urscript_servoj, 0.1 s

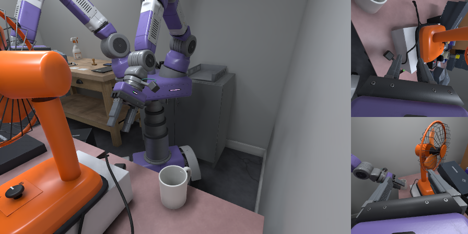R joints 64 12 6 122 78 79 27, 391 -365 381, 82 56 -7, 57 -82 5, 94. L joints -49 57 -19 103 164 10 81, 504 -187 199, 53 -44 -73, 27 -72 63, 41. Torso joints 220. Camera 1000 -153 463, -86 25 -45, 28 96 -1
servoj([1.1148, 0.2135, 0.0998, 2.1309, 1.3696, 1.3713, 0.4700]) # right
rq_move(0) # right
servoj([-0.8548, 0.9983, -0.3400, 1.7917, 2.8607, 0.1694, 1.4128]) # left
rq_move(144) # left
set_torso([0.220])

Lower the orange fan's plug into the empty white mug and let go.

servoj([1.1144, 0.2106, 0.1002, 2.1311, 1.3692, 1.3717, 0.4727]) # right
servoj([-0.8496, 1.0467, -0.3103, 1.6827, 2.7796, 0.0584, 1.5689]) # left
set_torso([0.219])
